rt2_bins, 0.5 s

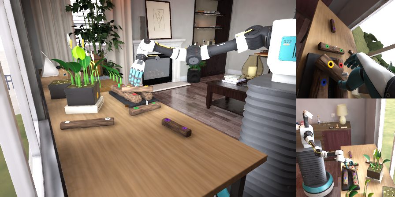R 486 -636 122, 25 -9 -96, 66 74 10, 55, tips 15 12 125, 21 82 126, 4 82 126, -13 82 122, -28 84 110. Base. Camera 1129 211 383, -62 -72 -32, -76 65 -2

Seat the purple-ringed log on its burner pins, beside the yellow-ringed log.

0 133 143 140 126 134 122 108 128 128 128 128 128 128 128 128 128 128 128 128 128 128 128 128 128 128
